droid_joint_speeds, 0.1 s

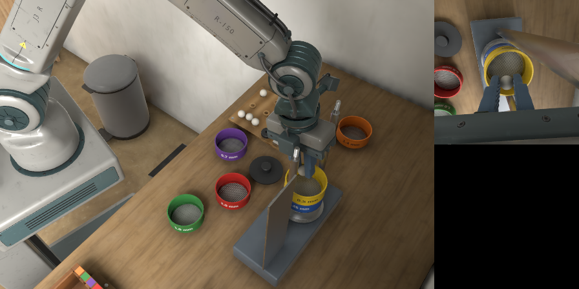R joints 31 32 -22 98 9 43 -68, 422 -429 178, 4 -19 -98, 22 -96 19, 18. Torso joints 523. Base. Camera 58 -698 822, 33 51 -79, 80 -60 -5

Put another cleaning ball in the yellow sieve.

[0.08, 0.19, 0.07, -0.02, 0.06, -0.16, -0.05, 0.86, 0.001, 0.000, 0.000, 0.00]
